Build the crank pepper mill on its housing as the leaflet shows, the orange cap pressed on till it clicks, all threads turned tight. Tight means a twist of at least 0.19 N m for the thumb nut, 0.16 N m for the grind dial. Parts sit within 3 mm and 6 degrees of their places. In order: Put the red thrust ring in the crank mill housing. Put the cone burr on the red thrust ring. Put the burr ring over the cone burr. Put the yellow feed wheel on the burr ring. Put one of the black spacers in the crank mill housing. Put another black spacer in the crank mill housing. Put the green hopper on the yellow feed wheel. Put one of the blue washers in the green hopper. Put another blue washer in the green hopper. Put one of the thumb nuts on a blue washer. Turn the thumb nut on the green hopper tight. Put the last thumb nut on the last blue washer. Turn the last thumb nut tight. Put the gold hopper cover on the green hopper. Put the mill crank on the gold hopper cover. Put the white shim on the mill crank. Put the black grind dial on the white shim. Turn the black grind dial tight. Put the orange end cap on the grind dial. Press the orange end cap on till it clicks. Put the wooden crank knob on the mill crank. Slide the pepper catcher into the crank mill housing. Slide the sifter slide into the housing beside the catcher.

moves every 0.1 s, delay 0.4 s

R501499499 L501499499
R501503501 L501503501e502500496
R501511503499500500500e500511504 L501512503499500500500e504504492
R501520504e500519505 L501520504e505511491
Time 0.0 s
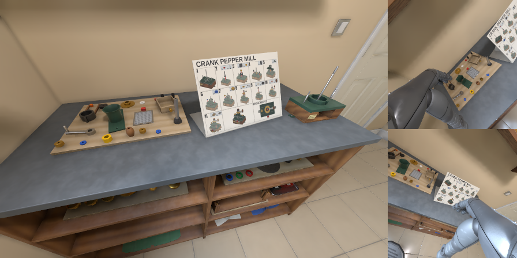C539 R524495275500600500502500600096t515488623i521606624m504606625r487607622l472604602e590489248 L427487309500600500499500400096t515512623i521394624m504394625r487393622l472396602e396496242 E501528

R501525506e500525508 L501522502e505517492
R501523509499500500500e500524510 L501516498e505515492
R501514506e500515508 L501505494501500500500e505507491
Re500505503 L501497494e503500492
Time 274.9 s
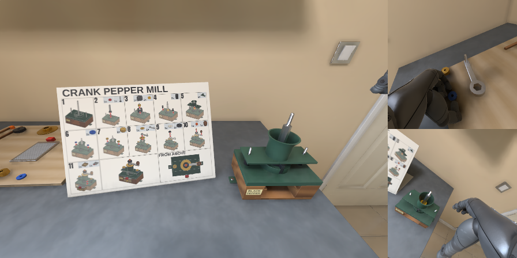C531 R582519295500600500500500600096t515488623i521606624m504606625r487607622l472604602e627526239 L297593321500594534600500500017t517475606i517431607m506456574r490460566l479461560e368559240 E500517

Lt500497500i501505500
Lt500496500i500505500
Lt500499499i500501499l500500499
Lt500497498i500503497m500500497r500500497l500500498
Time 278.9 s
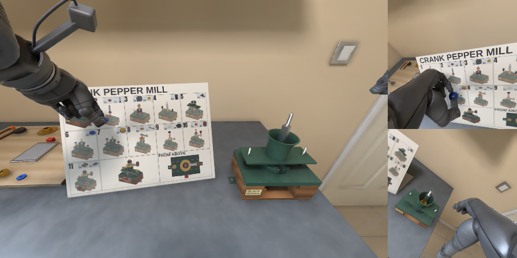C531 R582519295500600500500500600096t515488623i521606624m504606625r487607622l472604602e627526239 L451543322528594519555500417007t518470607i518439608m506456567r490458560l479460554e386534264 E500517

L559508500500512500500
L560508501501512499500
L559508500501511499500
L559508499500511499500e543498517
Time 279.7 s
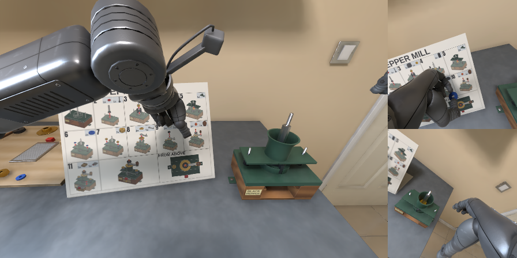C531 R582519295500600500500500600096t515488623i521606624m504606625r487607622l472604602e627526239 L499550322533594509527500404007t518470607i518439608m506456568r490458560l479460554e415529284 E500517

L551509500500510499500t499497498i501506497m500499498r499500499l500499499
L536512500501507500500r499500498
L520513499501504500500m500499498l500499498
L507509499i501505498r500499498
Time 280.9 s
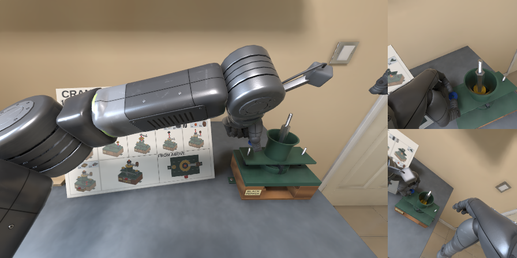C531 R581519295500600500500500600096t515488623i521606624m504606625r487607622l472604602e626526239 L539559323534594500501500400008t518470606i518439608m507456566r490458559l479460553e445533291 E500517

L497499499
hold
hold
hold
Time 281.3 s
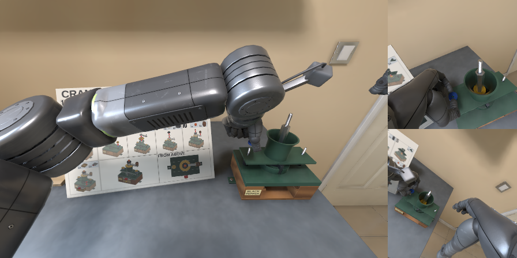C531 R581519295500600500500500600096t515488623i521606624m504606625r487607622l472604602e626526239 L539559322534594500501500400008t517470607i518439608m507456568r490459560l478460554e445533291 E500517

L499502499500500497500
L499504500501500493500e490506502
L498505500501500492500
L497503500501500494500
L499501499500501496500
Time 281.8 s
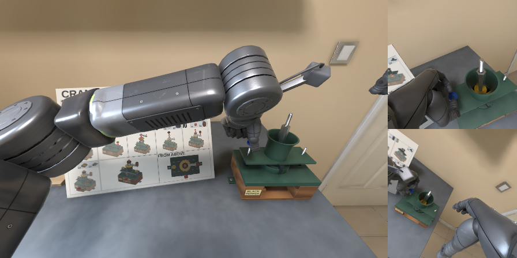C531 R581519295500600500500500600096t515488623i521606624m504606625r487607622l472604602e626526239 L538560322534594500501500400008t517470607i518439608m507456568r490459560l478460554e444533291 E500517

hold
hold
hold
hold
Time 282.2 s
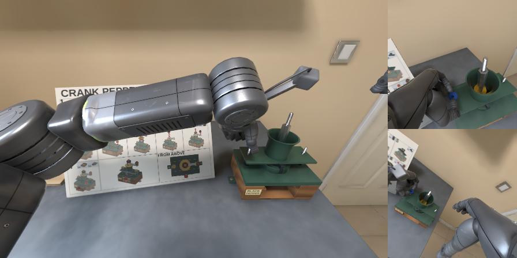C532 R581519294500600500500500600096t515488623i521606624m504606625r487607622l472604602e626526239 L538561323542591501501501400008t517470607i518439608m507456568r490459560l478460554e441535292 E500517

L498500499
L499502499
L499503499
L499503499
L499503499
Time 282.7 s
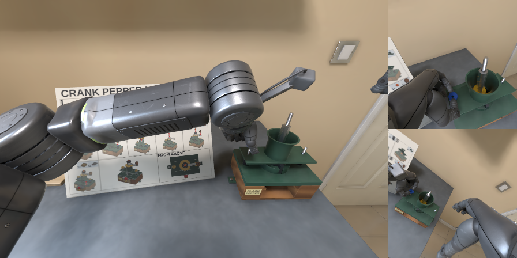C531 R581519294500600500500500600096t515488623i521606624m504606625r487607622l472604602e626526239 L538561323544590500500500400008t517470607i518439608m507456568r490459560l478460554e440536292 E500517

L499503499
L499503499
L499504499
L499504499
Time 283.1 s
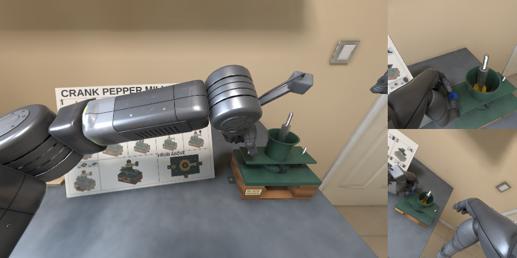C531 R581519294500600500500500600096t515488623i521606624m504606625r487607622l472604602e626526239 L538563323543590500500500400008t517470607i518439608m507456568r490459560l478460554e440537292 E500517

L499505499
L499505499
L499505499
L499504499
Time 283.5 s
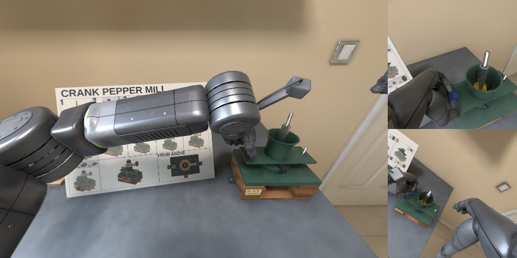C531 R581519294500600500500500600096t515488623i521606624m504606625r487607622l472604602e626526239 L538565323543590500500500400008t517470607i518439608m507456568r490459560l478460554e439538293 E500517

L499504499t501498499r500500501
L499503499
hold
L499500499
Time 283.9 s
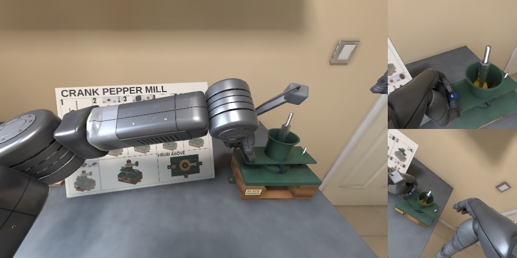C531 R581519294500600500500500600096t515488623i521606624m504606625r487607622l472604602e626526239 L539567323544590501500500400008t517470607i518439608m507456568r490459560l478460554e439539293 E500517

hold
hold
Lt500499499i500502499
Lt499500500i500501500
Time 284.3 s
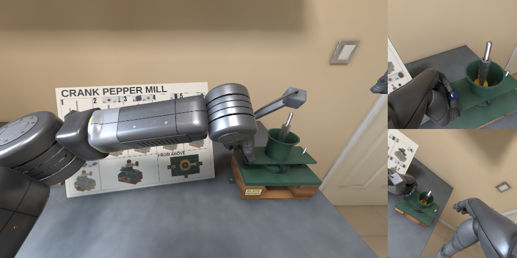C531 R581519294500600500500500600096t515488623i521606624m504606625r487607622l472604602e626526239 L538568323544590501500500400007t518470607i518439608m507456568r490459561l478460555e439540293 E500517

Lt500501500i500499500
Lt500502500i500498500
Lt500503501i500497500
Lt500504500i500496500
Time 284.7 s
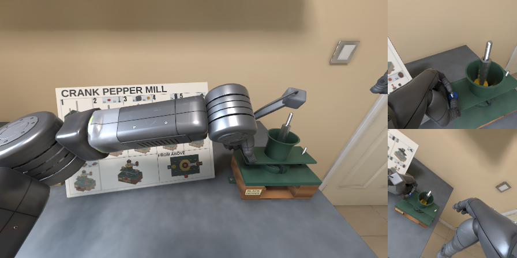C531 R581519295500600500500500600096t515488623i521606624m504606625r487607622l472604602e626526239 L538568323544590500500500400007t518470607i518439608m507456568r490459561l478460555e439540293 E500517

Lt499505501i499493500m500500502r500500502l500500502
Lt499503499m500500504
Lm500500505
Lr500500502l501500502
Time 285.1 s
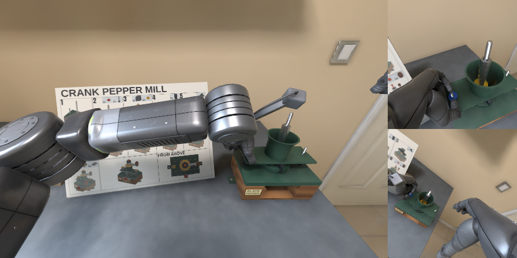C531 R581519295500600500500500600096t515488623i521606624m504606625r487607622l472604602e626526239 L538569323543590500500500400011t518472607i518437608m507456568r490459561l478460555e439540293 E500517

L499493499m500500502r500500502
L499483499m500500501r500500502
L499480498r500500502l500500501
L499487498
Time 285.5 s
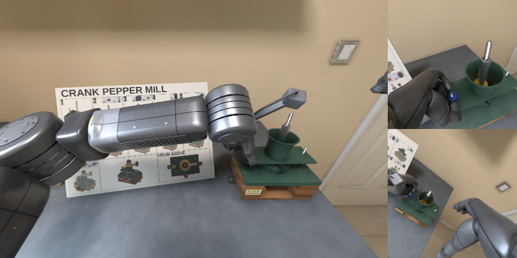C531 R581519294500600500500500600096t515488623i521606624m504606625r487607622l472604602e626526239 L538569323543590500500500400018t517476607i517430608m507456573r490459563l478460557e439540293 E500517

L499496499r500501501
Lr500501501l501501501
hold
hold
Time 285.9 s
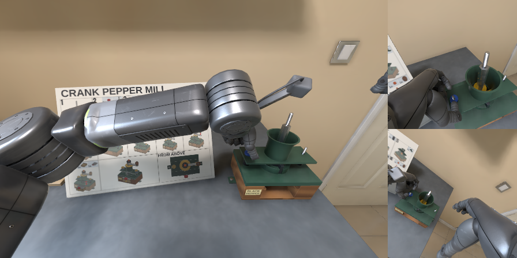C531 R581519294500600500500500600096t515488623i521606624m504606625r487607622l472604602e626526239 L538563322543590501500500400018t517476606i517430608m506456574r490459565l478460558e440538293 E500517

Ri499500500m500493500r500499500
Ri497500500m500467494r500480501l501492504
Ri495500500m501444473r501448487l503463506
Ri495500500m502448457r502437457l507439486
Rm502471460r502457447l506445457
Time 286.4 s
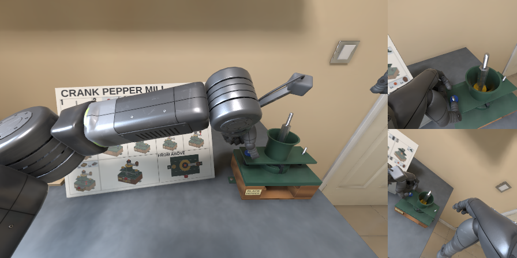C531 R581519294500600500500500600096t515488623i521606624m504606625r487607622l472604602e626526239 L538563323543590500500500400018t517476606i517430608m506456574r490460566l479461559e440538293 E500517

Rm501491477r502485460l504473453
Rm501498491r501498486l501496471
Rm500500494r500500498l500501491
Rm500500496r500500497l501500497
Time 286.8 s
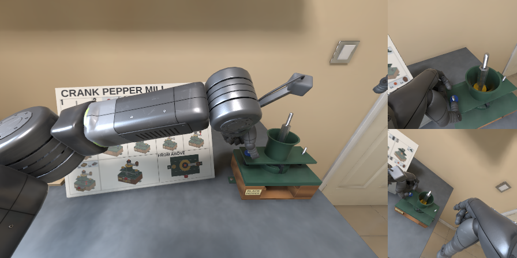C531 R581519294500600500500500600073t515488623i516605624m505547592r489545595l476552601e626526239 L538563323543590500500500400018t517476606i517430608m506456574r490460566l479461559e440538293 E500517

Rr500500498
Rr500500498l500500499
Rr500500499
hold
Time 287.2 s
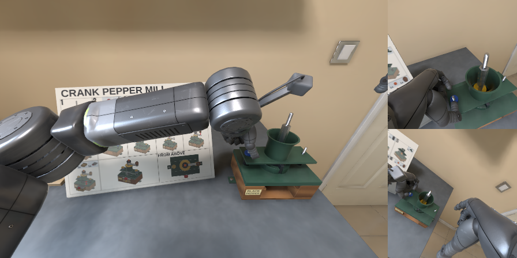C531 R581519294500600500500500600071t515488623i515605624m506543577r490539570l479539561e626526239 L538563323543590500500500400018t517476606i517430608m506456574r490460566l479461559e440538293 E500517

hold
Rt500503501i500492502 L494488498
Rt500508502i500486502 L486477496500500501500e493486495
Rt500511501i500484497 L469472492500499503500e480482492
Rt500511501i500488494 L455477487500500505500e468484490
Rt500509498i500490487 L446480486500500506500
Rt500509493i501489485 L443480485500500506500
